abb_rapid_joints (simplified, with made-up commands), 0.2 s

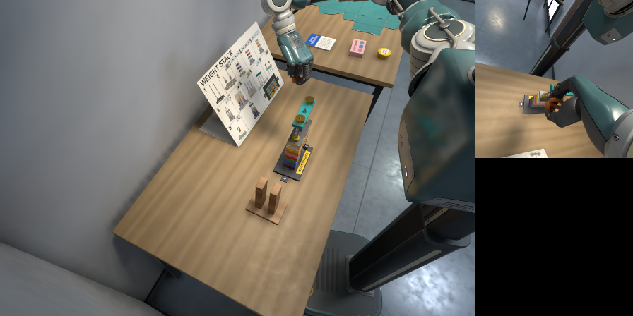R joints 68 85 -71 109 121 -102 -111, 323 -336 303, 0 -1 -100, -74 67 -1, 18, tips 15 29 124, 24 61 126, 6 62 125, -10 43 56, -22 42 51. Torso joints 765. Base. Camera 338 371 868, 15 -55 -82, -98 -21 -4
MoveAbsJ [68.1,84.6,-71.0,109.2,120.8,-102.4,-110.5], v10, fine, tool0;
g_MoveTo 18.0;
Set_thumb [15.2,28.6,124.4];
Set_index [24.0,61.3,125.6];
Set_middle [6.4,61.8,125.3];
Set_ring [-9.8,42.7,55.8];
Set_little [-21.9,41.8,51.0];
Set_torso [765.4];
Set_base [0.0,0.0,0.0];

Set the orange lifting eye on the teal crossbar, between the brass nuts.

MoveAbsJ [78.9,78.4,-76.6,117.7,123.9,-108.5,-109.2], v400, fine, tool0;
g_MoveTo 3.2;
Set_thumb [16.2,43.3,120.4];
Set_index [22.8,54.6,123.6];
Set_middle [6.0,54.8,122.4];
Set_ring [-9.9,42.9,55.5];
Set_little [-21.5,41.9,51.0];
Set_torso [763.4];
